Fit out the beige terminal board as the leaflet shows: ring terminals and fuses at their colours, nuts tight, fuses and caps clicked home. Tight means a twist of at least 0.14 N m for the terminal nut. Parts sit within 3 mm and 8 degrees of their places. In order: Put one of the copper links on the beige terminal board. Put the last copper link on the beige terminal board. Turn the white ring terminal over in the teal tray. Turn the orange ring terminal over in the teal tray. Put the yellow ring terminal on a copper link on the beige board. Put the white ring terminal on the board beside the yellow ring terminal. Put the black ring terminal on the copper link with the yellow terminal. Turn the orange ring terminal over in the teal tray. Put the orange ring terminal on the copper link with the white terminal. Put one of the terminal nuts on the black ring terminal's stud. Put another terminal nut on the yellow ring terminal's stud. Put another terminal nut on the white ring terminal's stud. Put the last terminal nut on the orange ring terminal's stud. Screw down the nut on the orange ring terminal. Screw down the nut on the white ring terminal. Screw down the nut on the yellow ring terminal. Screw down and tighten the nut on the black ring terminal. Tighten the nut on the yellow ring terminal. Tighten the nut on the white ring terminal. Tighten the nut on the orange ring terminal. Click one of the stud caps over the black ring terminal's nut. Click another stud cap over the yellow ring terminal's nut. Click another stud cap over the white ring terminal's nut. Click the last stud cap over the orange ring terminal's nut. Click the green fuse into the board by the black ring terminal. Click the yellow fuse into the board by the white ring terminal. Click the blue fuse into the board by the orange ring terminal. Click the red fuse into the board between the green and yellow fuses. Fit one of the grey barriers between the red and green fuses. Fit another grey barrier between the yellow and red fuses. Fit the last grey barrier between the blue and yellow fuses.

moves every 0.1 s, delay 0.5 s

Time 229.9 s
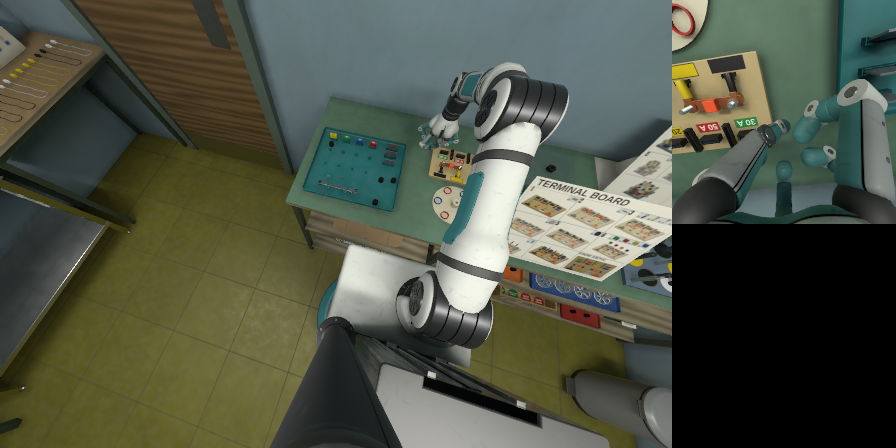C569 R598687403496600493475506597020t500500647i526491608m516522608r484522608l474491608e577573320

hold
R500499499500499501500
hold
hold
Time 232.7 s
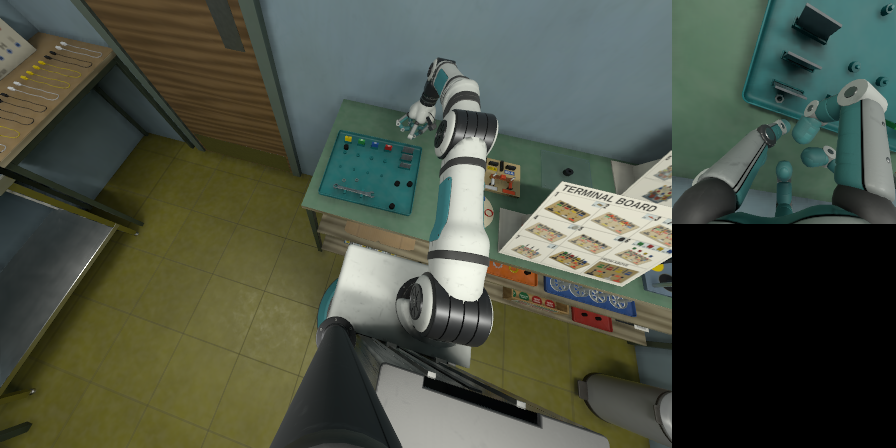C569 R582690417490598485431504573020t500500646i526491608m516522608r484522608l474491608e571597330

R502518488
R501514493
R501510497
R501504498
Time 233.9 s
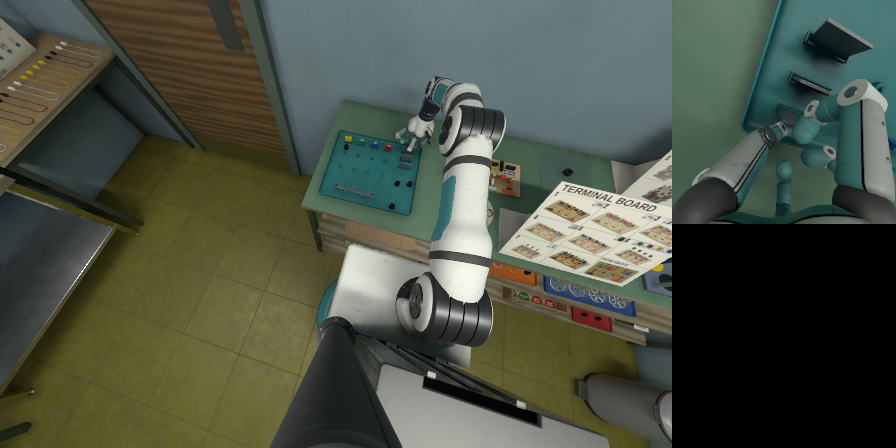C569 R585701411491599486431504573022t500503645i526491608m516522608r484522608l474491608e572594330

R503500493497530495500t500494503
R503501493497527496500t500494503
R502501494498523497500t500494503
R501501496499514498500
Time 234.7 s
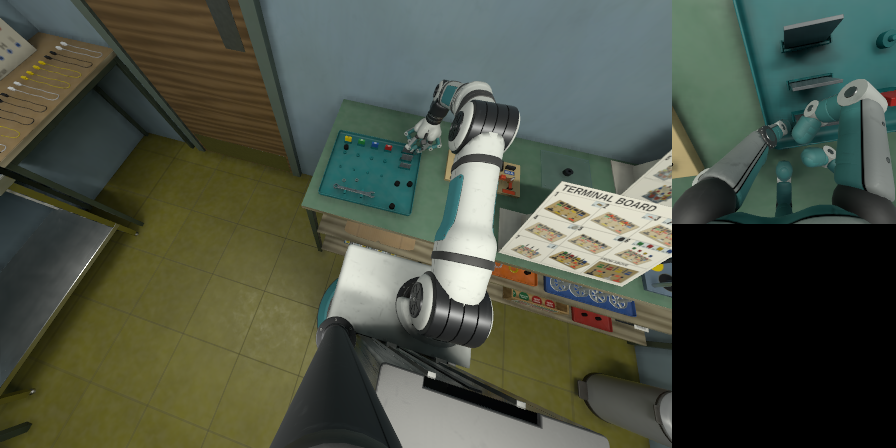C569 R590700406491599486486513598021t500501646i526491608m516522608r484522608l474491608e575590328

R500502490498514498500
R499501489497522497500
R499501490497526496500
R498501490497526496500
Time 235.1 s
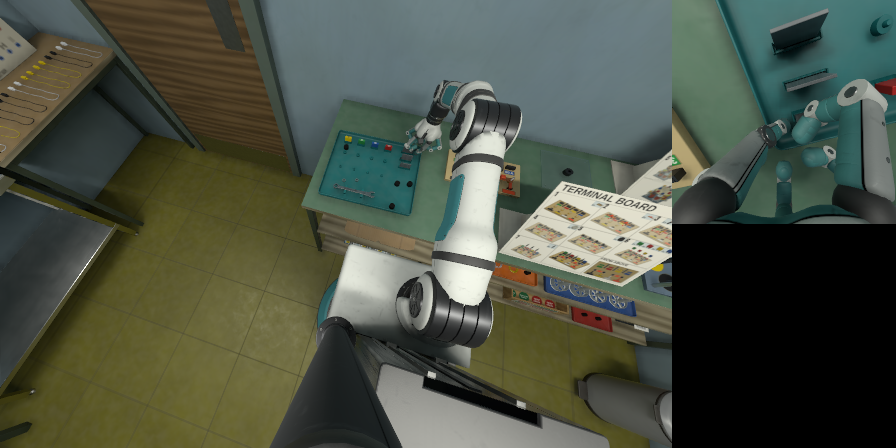C569 R591700406491599486494513599020t500500647i526491608m516522608r484522608l474491608e575589328

R497502488498524497500
R498502489499520503500
R500502491501516509500t500494503
R502502493503513512500
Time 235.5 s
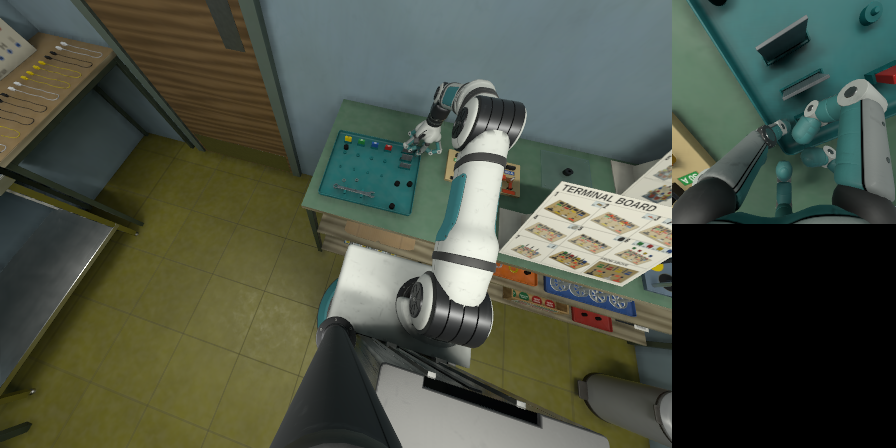C569 R590700403491599486518516597020t500500646i526491608m516522608r484522608l474491608e575587327

R501502493503511513500t500494503
R500502491500508513500
R498502488498504512500
R497502486498501510500t500497502
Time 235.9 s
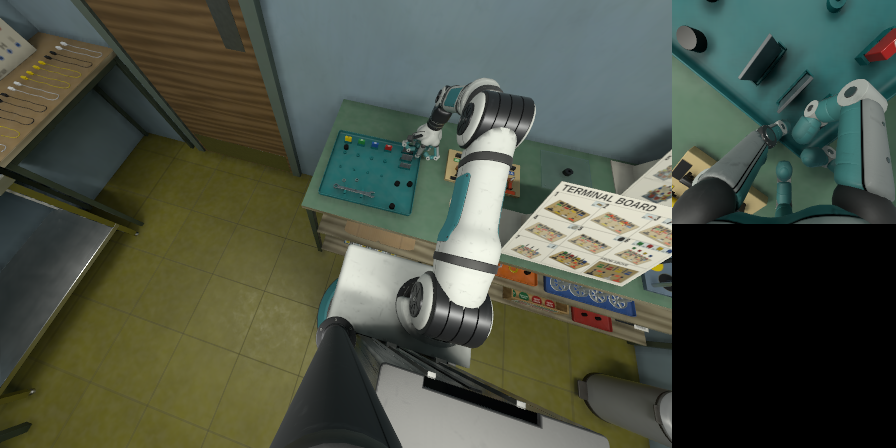C569 R589700400486598487547518586021t500501646i526491608m516522608r484522608l474491608e575583325

R496501484499500507500t500498501
R495501482t500499501
R494501481
R494501481500500501500t500499501
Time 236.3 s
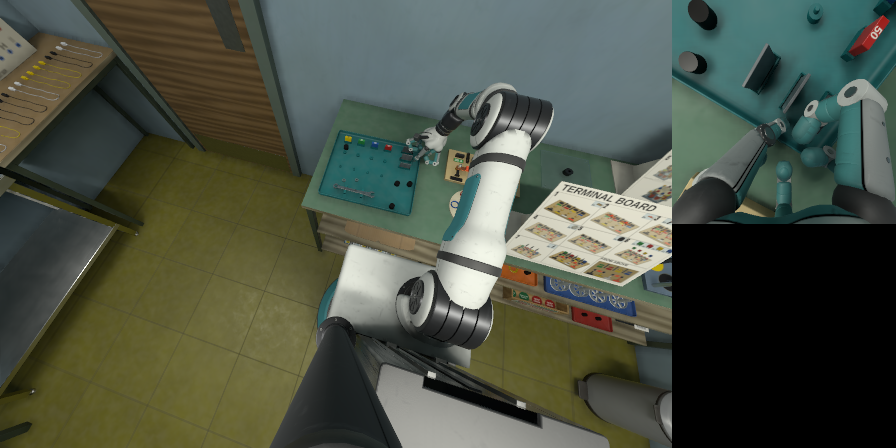C569 R589700397467594492555526579022t500498648i526491608m516522608r484522608l474491608e581582323

R494501481
R494501480t500497501
R494500480t500496502
R494500480t500496502
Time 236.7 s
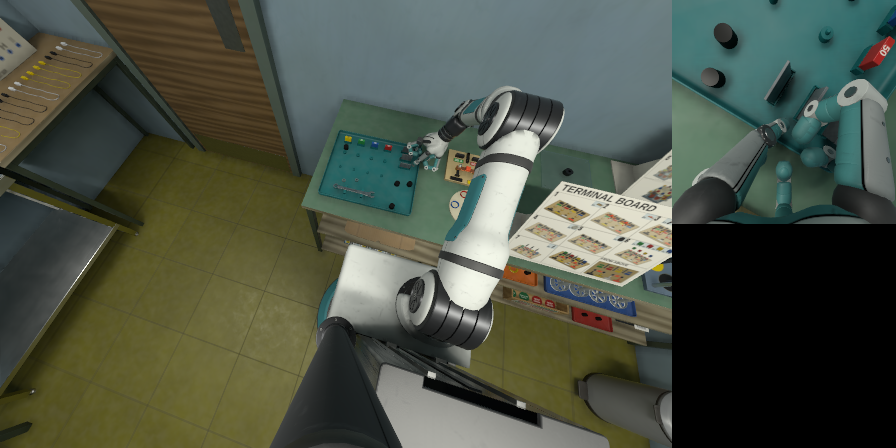C569 R587701391460591491553531579021t500498648i526491608m516522608r484522608l474491608e584581322

R494500481499501499500t500498501
R495500485497507496500t500498501
R496500489494514494500t500498501
R496500492493520492500t500498500
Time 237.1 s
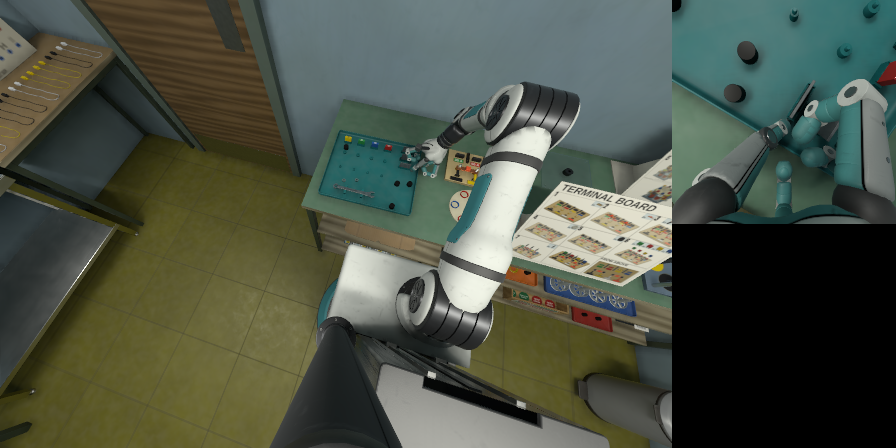C569 R584701384459591492553531579020t500500647i526491608m516522608r484522608l474491608e583575319

R496500493494522490500
R493501493495520490500t500499500
R490500493496518491500
R490500493496520491500t500499501
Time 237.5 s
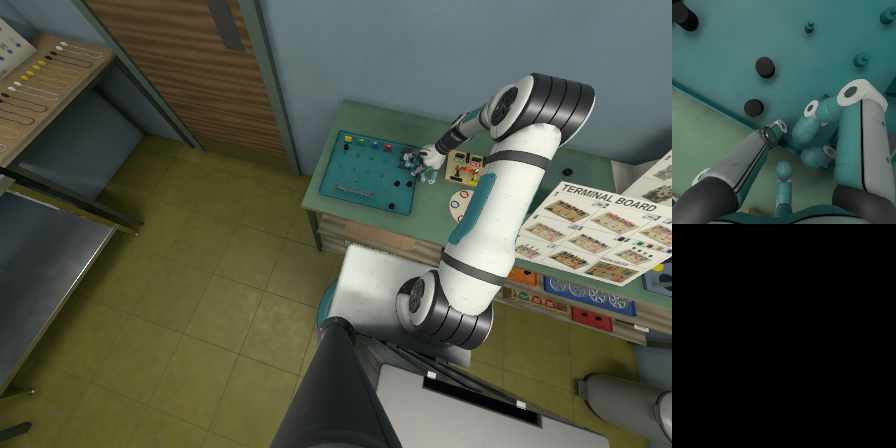C569 R582700377462592492560531574021t500499648i526491608m516522608r484522608l474491608e582569316

R492501494496522491500
R490501493497517493500
R487501492498510495500t500496503
R485501490t500495503
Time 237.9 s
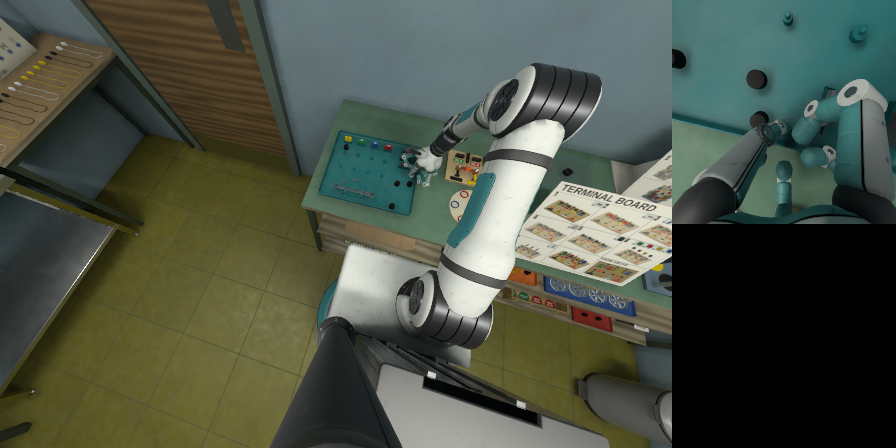C569 R580700375474596494585526547021t500501646i526491608m516522608r484522608l474491608e576563314

R486501490t500493504
R491500493
R497498496t500493504
R503488497t500493504
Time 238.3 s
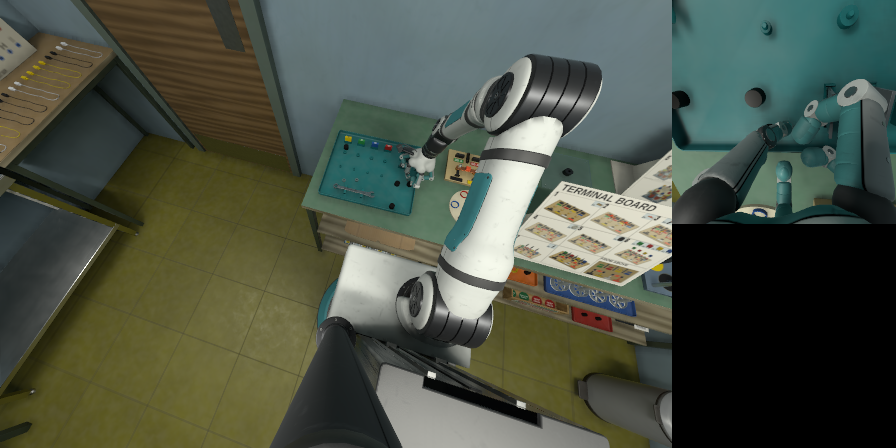C569 R576700373482598496595518525022t500503645i526491608m516522608r484522608l474491608e572560313

R508478496
R513474494t500501499
R515478492t500504497
R511487495t500504498
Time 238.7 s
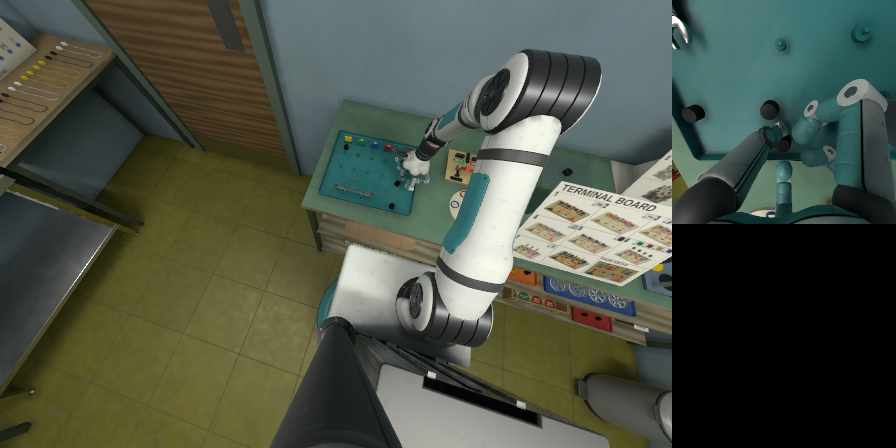C569 R572700370484599495596517523021t500501646i526491608m516522608r484522608l474491608e569558312

Rt500502499
hold
hold
R487499500
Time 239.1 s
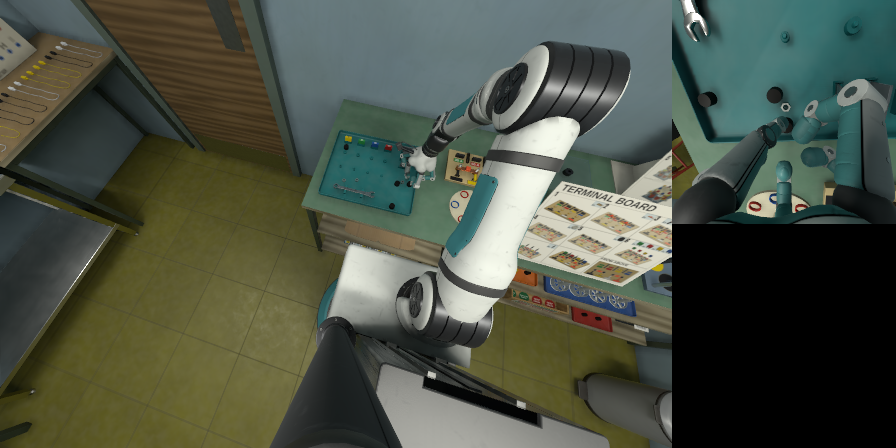C569 R576692368483599495596517523022t500497648i526491608m516522608r484522608l474491608e570553307

R471499500
R457499501
R448499501501501500500
R443499502
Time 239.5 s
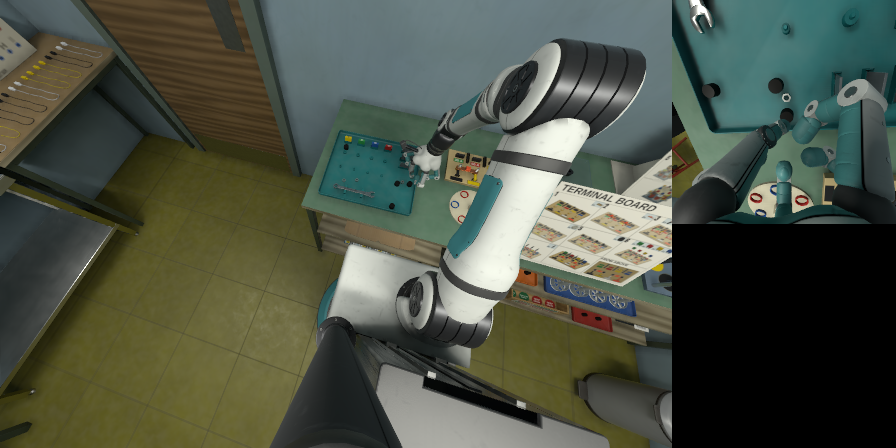C569 R577690368483598495596517523020t500500647i526491608m516522608r484522608l474491608e571552305

R443499501
R446499502
R450499502
R461499501
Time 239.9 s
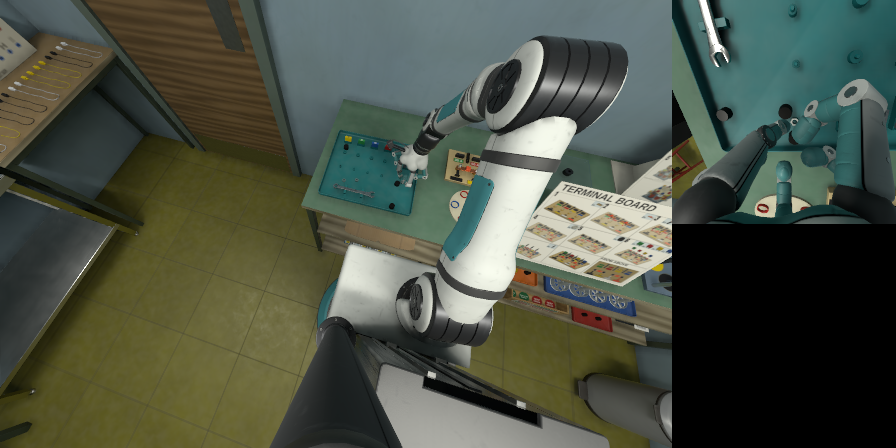C569 R564690368484599495596517523020t500500647i526491608m516522608r484522608l474491608e565551306

R474499499
R487499499
hold
hold
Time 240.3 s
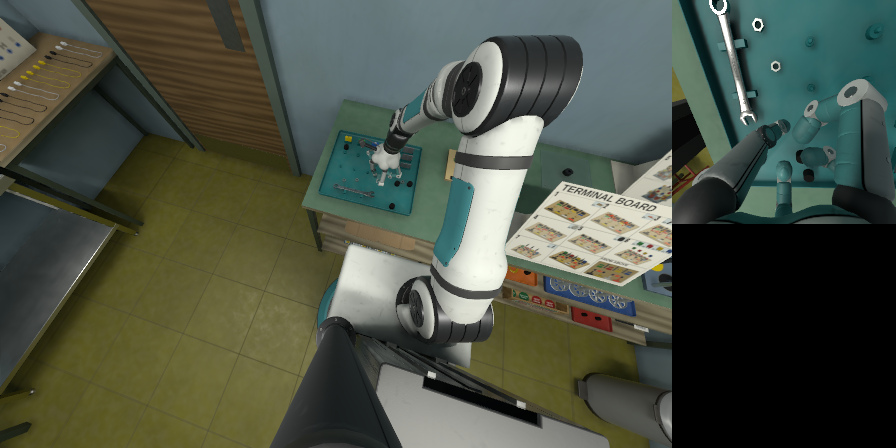C569 R539690370484599496596516522020t500500647i526491608m516522608r484522608l474491608e554550306

hold
R494508502
R488516505
R488520505
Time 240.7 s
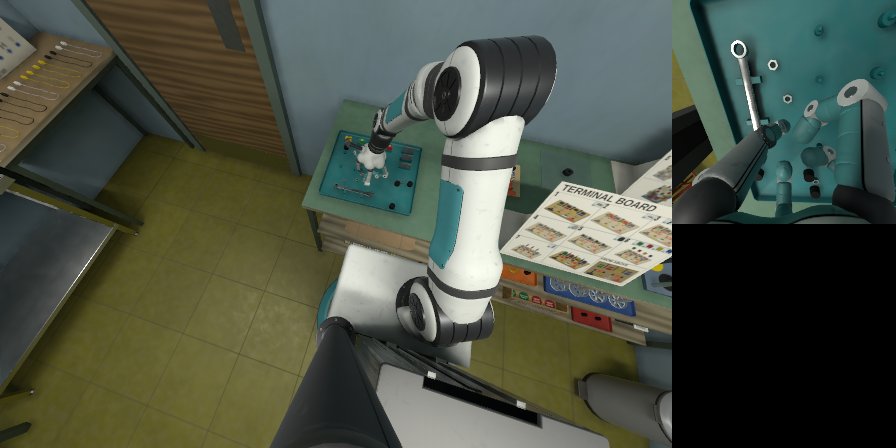C569 R530690370484599496596517522020t500500647i526491608m516522608r484522608l474491608e548551306

R492519504
R496515501
R499509499
R501503499501500501500
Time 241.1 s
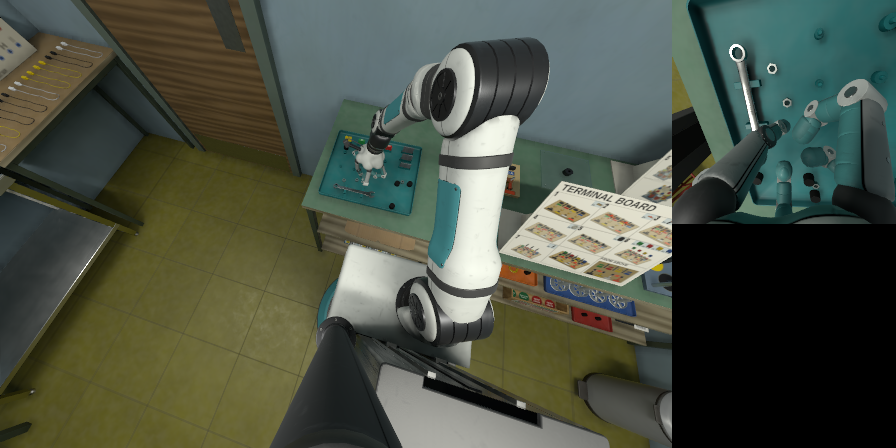C569 R527692371483599496596517522020t500500647i526491608m516522608r484522608l474491608e547552307

R502502499
R505502503
R508502506
R509502508
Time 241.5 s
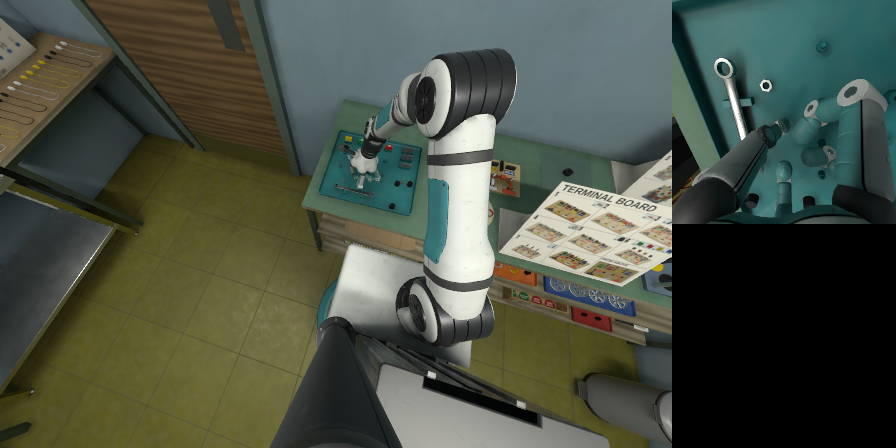C569 R524700372483599496596517522020t500500647i526491608m516522608r484522608l474491608e545558312

R509502508
R507501505
R504499501
R505489497
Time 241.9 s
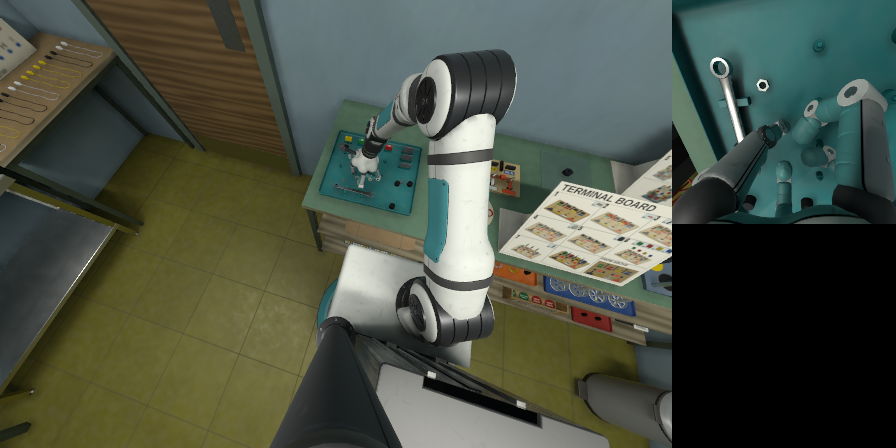C569 R525700374483598496596518523020t500501646i526491608m516522608r484522608l474491608e545558313

R508478494
R512473492
R514477491
R510487494
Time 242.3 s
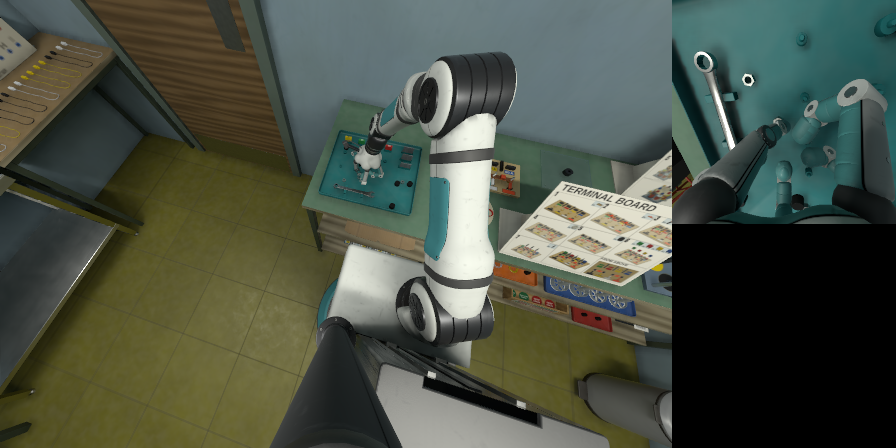C569 R528700377482598496596518522020t500500646i526491608m516522608r484522608l474491608e547560315

R503495497
hold
R500499499
R499499499
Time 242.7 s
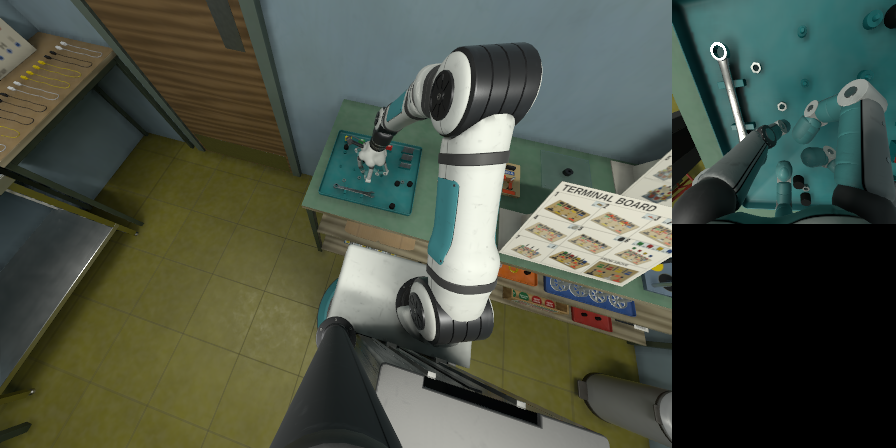C569 R532692375483598497596518522020t500500647i526491608m516522608r484522608l474491608e549555310

R490499496
R479499494
R471499492
R468499491
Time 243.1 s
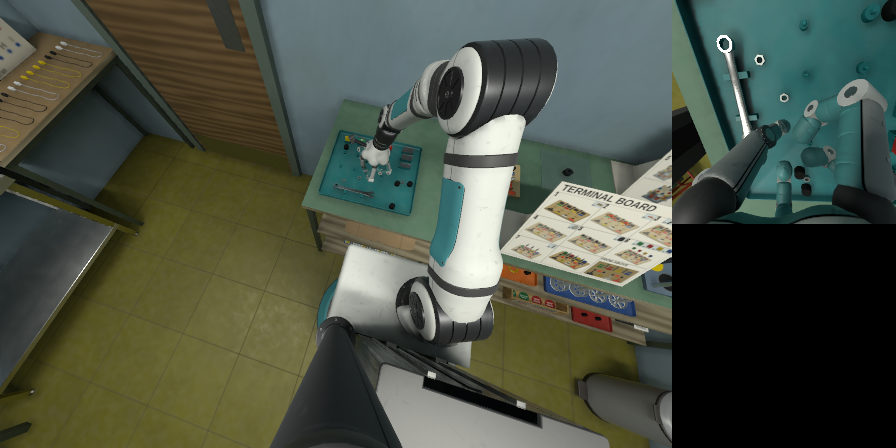C569 R533690374483598496596518522020t500500647i526491608m516522608r484522608l474491608e550552308

R473499492499500500500
R481499494
R491499497500500500500
R497499498
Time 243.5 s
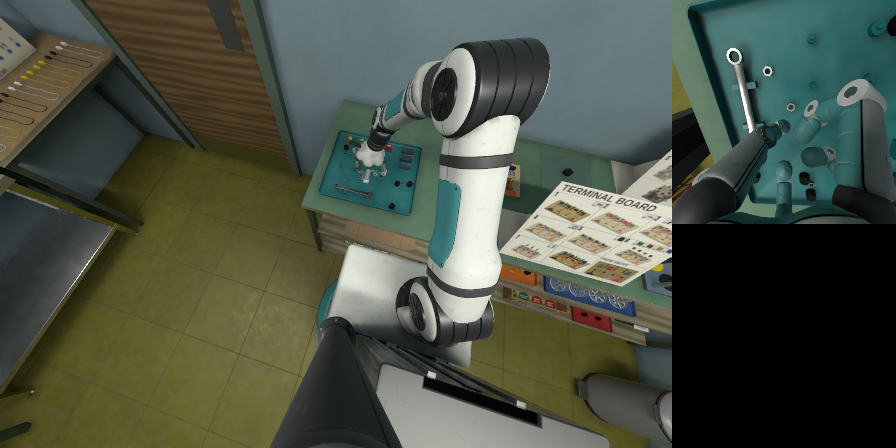C569 R527690372483598496596518522020t500500647i526491608m516522608r484522608l474491608e547552307

R500499499
hold
R500500500
R494508502
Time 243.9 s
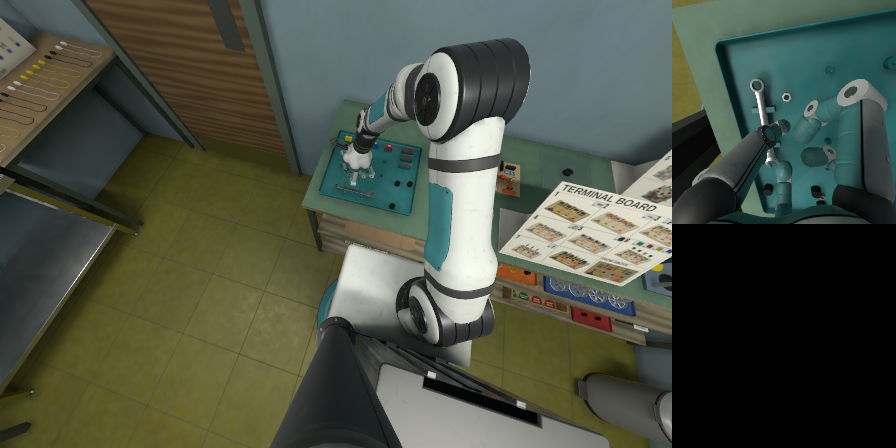C569 R517690370483598495596517522020t500500647i526491608m516522608r484522608l474491608e542552306

R489516504
R488520504
R491519504
R496514501
R500509500501499501500
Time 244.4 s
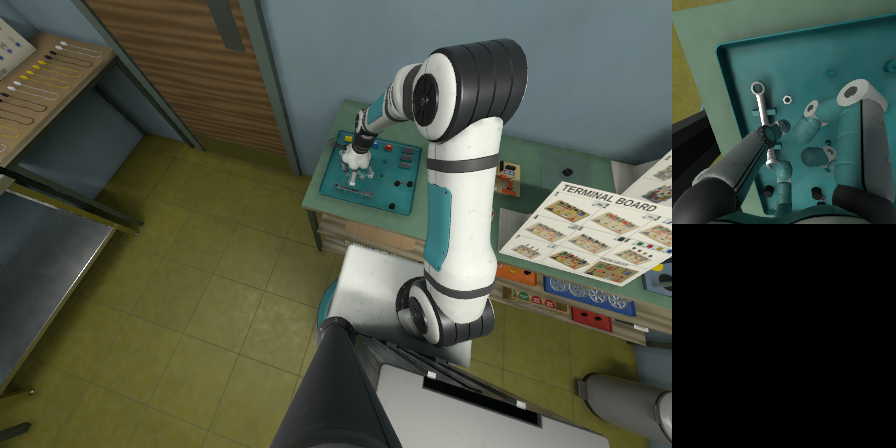C569 R516690370483598496596517522020t500500647i526491608m516522608r484522608l474491608e541552306

hold
R502502499
R505502500
R510502502
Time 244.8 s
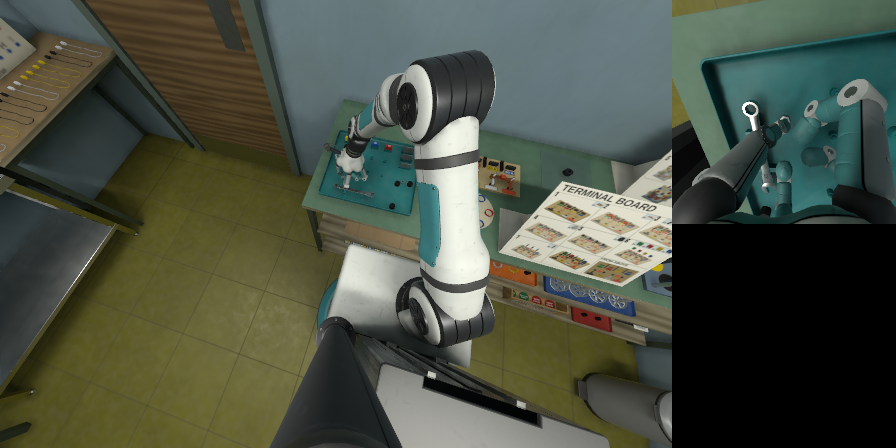C569 R511699372483599495596517522020t500500647i526491608m516522608r484522608l474491608e538558311

R514502504
R515502505
R515502504
R515502504
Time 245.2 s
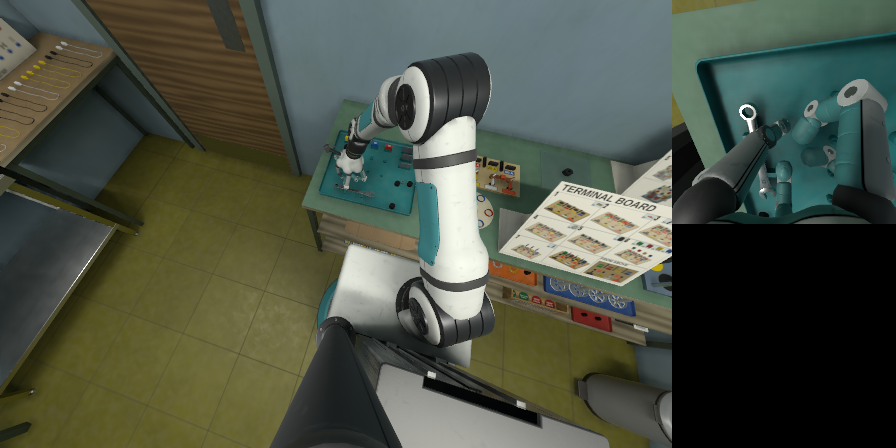C569 R511700373483598496596518524020t500500646i526491608m516522608r484522608l474491608e538559313

R515502503t500501499
R514502503
R509502501t500502499
R505499499
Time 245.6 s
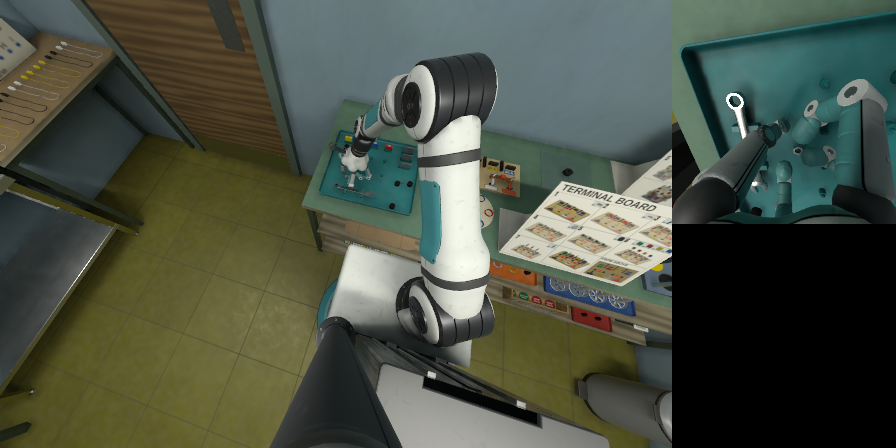C569 R516700375482598496596518523021t500499647i526491608m516522608r484522608l474491608e541560314

R505489497
R508478495
R511473493t500499501
R513477491
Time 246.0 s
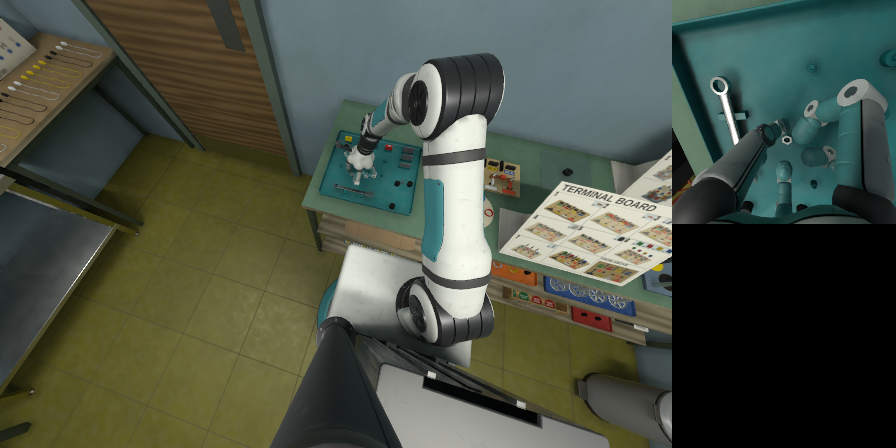C569 R521700377482598496596518523020t500500646i526491608m516522608r484522608l474491608e543560314

R509487494
hold
R501499499
hold
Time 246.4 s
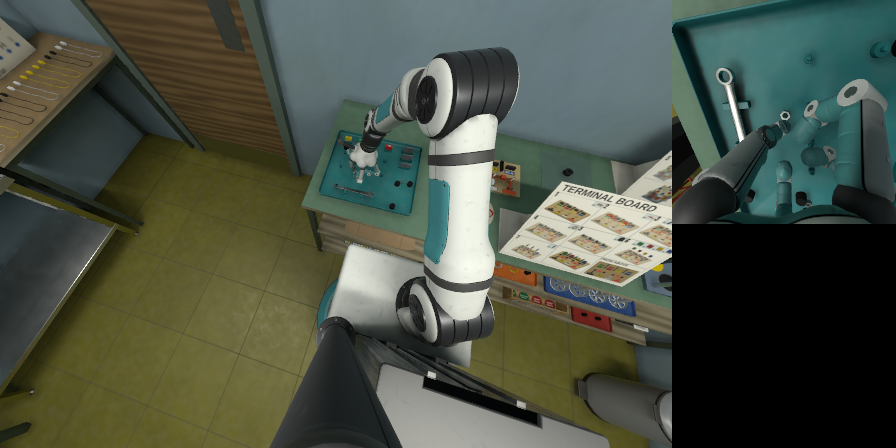C569 R524694376483598496596518523021t500501646i526491608m516522608r484522608l474491608e545557312

Rt500499500i500500501r500500501l500500501
Rt500487505i506498513m502503511r498503511l494498513
Rt500457510i531490533m512516531r488516531l469490533
Rt500434506i562480532m527538538r473537538l438480532
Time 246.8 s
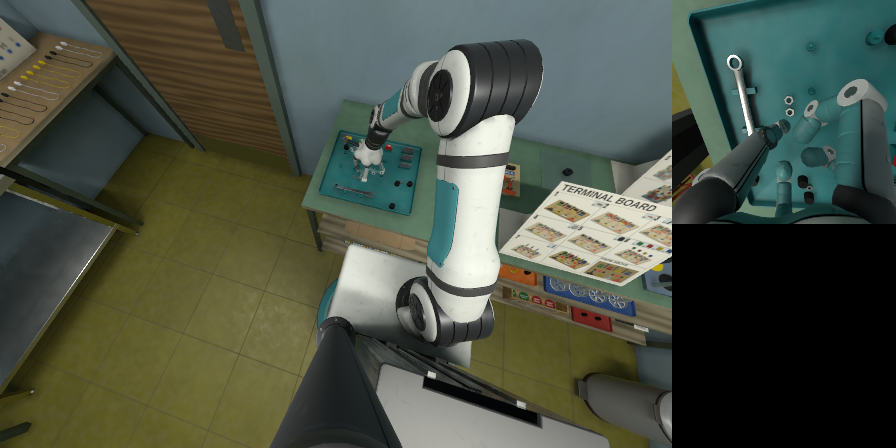C569 R527690374483598496596518523020t500500647i526491608m516522608r484522608l474491608e547553308

Rt500427495i572477511m532545526r467545526l428477511
Ri556482491m523533509r477532509l444482491
Rt500475491i531490484m513518498r487518498l469490484
Rm505507498r495507498
Ri506498495l494498495
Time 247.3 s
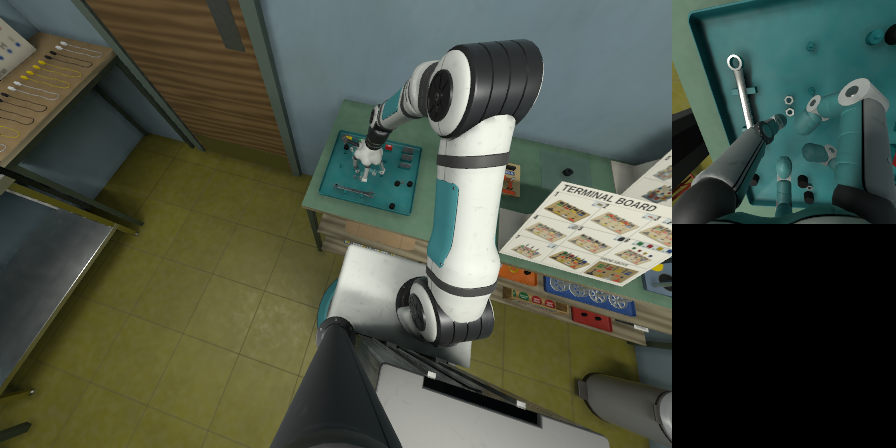C569 R527690374483598496596518523037t500484653i533489624m519525622r482526622l467489624e547553308

R500499499501499500500t500504500m499499500r501499500
R499500500503489499500t500508500m497495500r503495500
R498500501504477497500t500510500m495493500r505492500
R497501502506467496500t500510500m494492500r506492500
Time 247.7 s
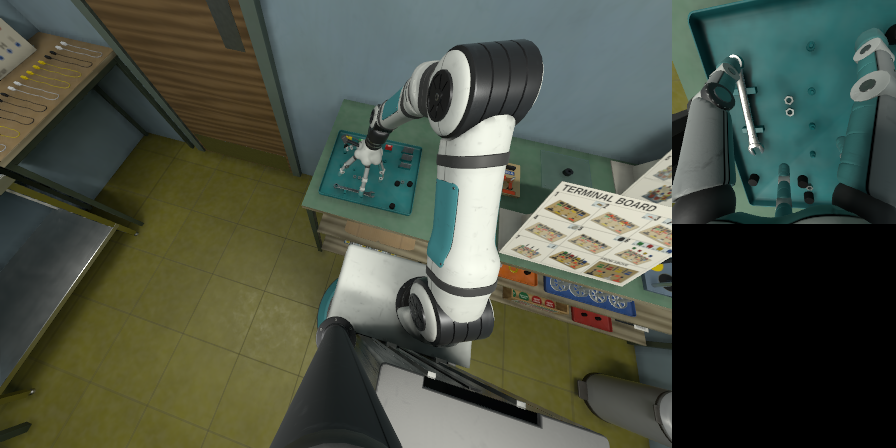C569 R527690374483598496596518523156t500413648i607465634m550569648r450569648l393465634e547553308

R497501502506461496500t500508500m494492500r506492500
R497501501506459496500t500506500m494491500r506492500
R497501501505459496500t500505500m494491500r506491500
R496501501504459495500t500505500m494491500r506491500
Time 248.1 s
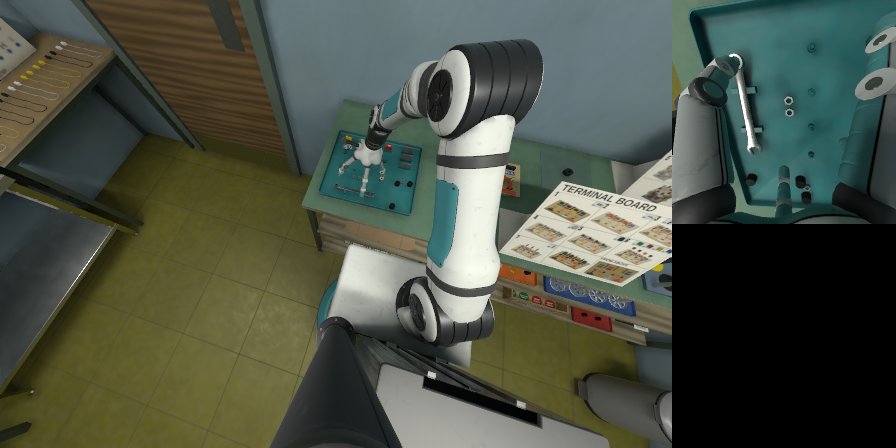C569 R527690374484599497594517530156t500415647i613463629m551570647r449570647l387463629e546553308

R497501502503461495500t500506500m493491500r506491500
R498501501502470496500t500507500m493491500r507491500
R499501500501479497500t500507500m493491500r507491500
R499500500501489499500t500508500m493491500r507491500
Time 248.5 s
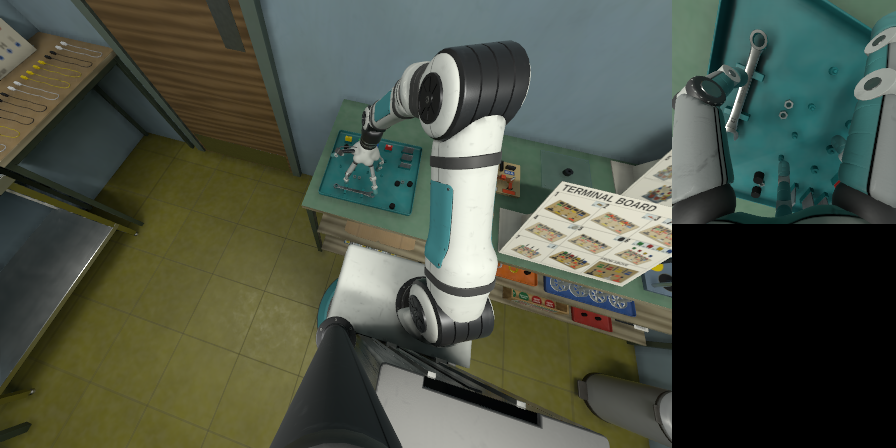C569 R525691375491600498565507576132t500426647i613463629m543560647r456560647l387463629e544553308

Rt500508500m493491500r507491500
Rt500508500m493491498r507491498
Rt500508500m493490494r507491494
Rt500509500m493490490r507490491
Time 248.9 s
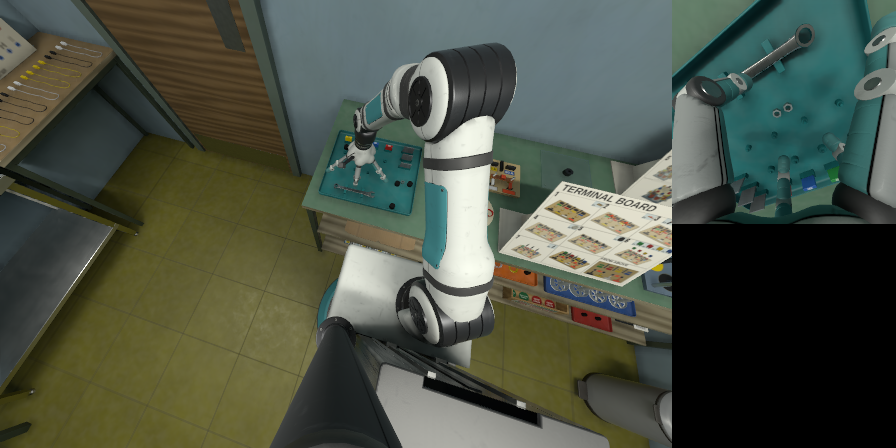C569 R524692376499600500512500599106t500435647i613463629m535548647r465548647l387463629e540555309

Rt500510500m494491489r506491489
Rt500511495m494492491r506492491
Rt500511491m494492495r506492494
Rt500511489m494491498r506491498
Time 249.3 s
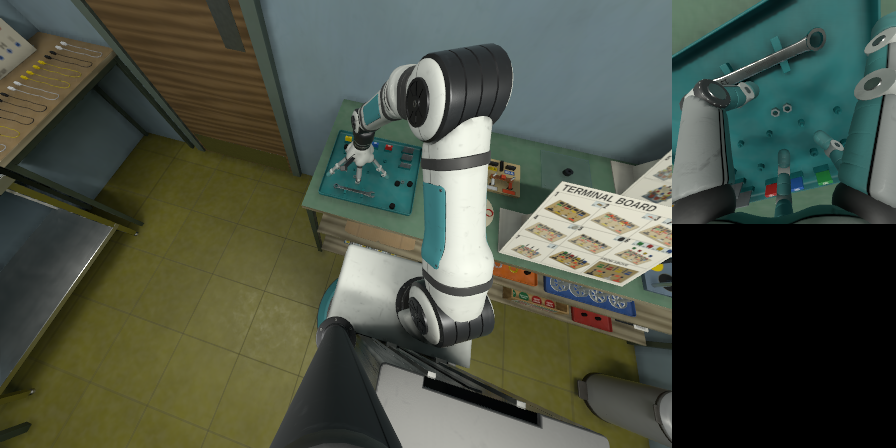C569 R524692377500600500505500600085t500443647i613463629m528538647r472539647l387463629e540555309

Rt500511490m494492499r506492499
Rt500511494m497496500r503496500
Rt500509497m497496500r503496500
Rt500506499m498497500r502497500
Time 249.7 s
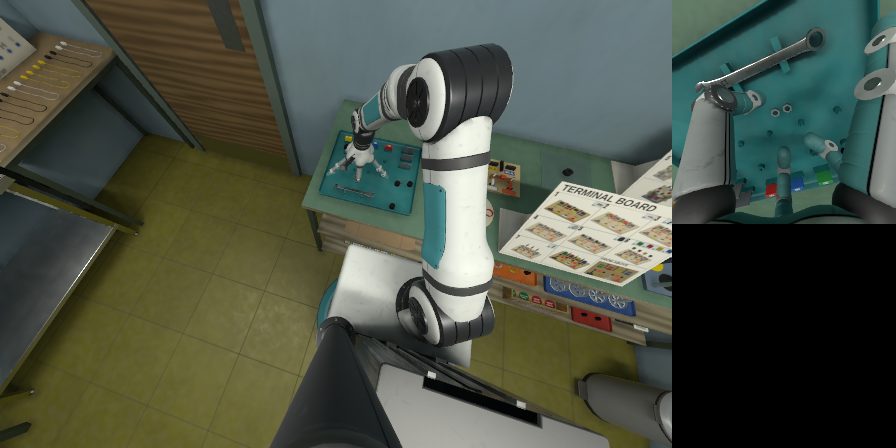C569 R524692377500600500506500600057t500456646i613463629m519526635r481527635l387463629e540555309

Rt500505500r502497500
Rt500505500
Rt500505500
Rt500500499r501499499
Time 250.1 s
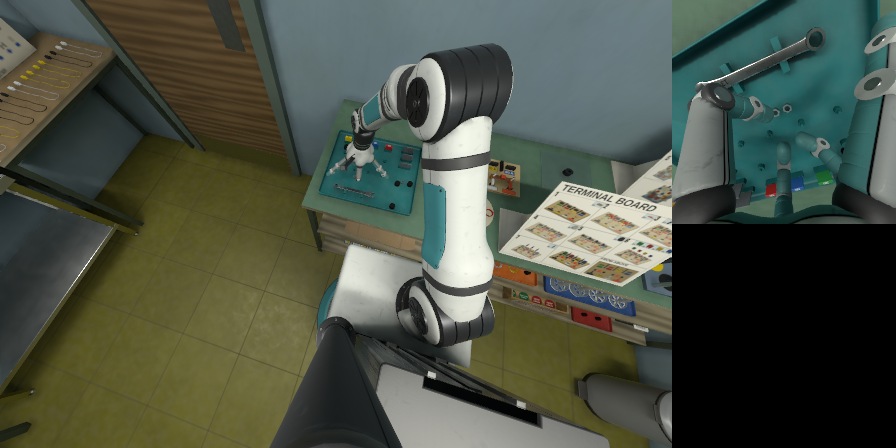C569 R524692377500600500506500600033t500470633i613463629m513517633r487518633l387463629e540555309

Rt500502498i497501502m498498498r502498498l502501501
Rt500502500i500501500m500499500r500500499l501500500
Rt500501500m499499499r500499499
Rt500502499i498501502m499498499r501498499l502501502
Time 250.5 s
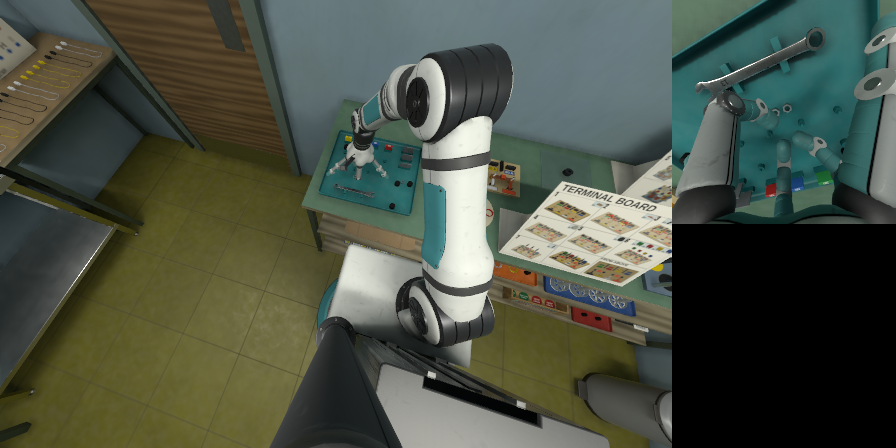C569 R524692377500600500506500600023t500478633i613463629m511515633r489515633l387463629e540555309

Rt500500501i499500501m501501501r499501501l500500501
Rt500501501i501499499l499500500
R499506499l498499498
R497517499l499500499
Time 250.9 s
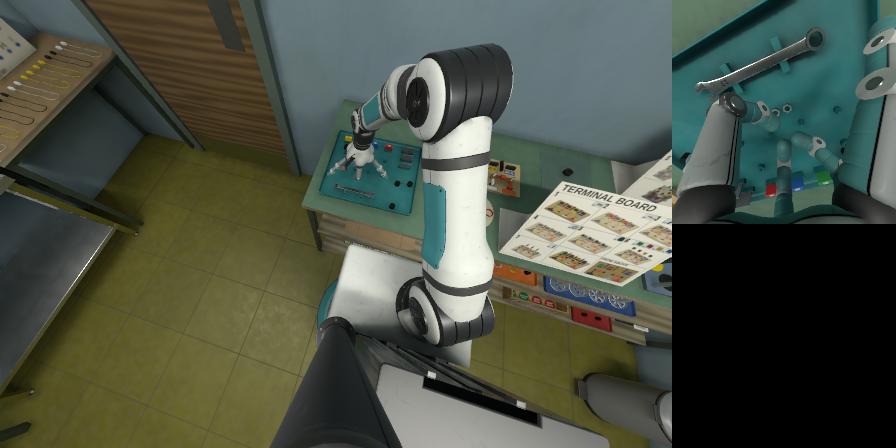C569 R524692377500600500506500600019t500481631i611464630m510514632r490514631l389464630e540555309

R496524499500500499500
R497526498l498499498
R498521499500500500500l497499497
R499514499l498499498
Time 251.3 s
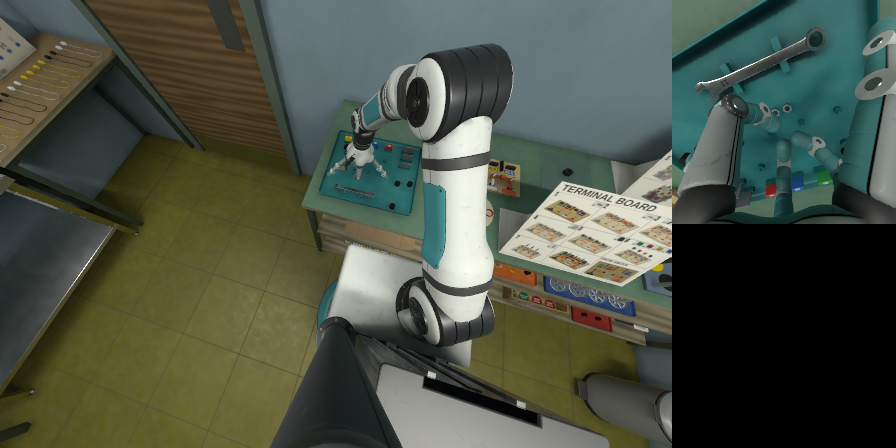C569 R524692377500600500506500600019t500482632i611464630m510514632r490514632l388464630e540555309

R500506499
hold
R501501498
hold
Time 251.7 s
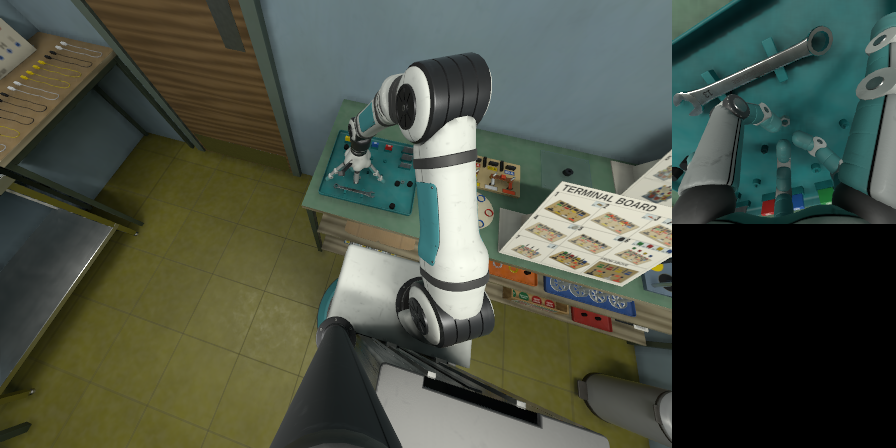C569 R522702377501600500506500600020t500482632i613463629m511514633r489515632l389464631e538560313

hold
Rr500500501
Rt500499501
Rm500501501
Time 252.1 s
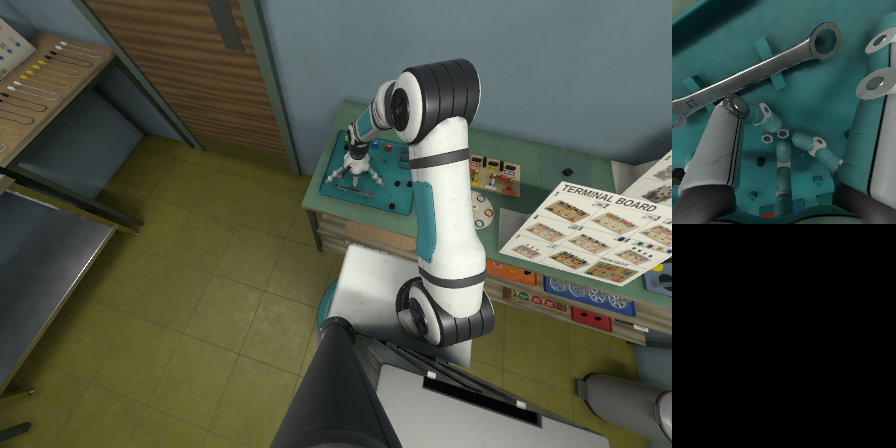C569 R522705377500600500506500600020t500482632i613463629m511514632r489514632l387463629e537563315

hold
hold
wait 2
Rt500501501m499500501r501499501
Rt500504500m497497500r503496500
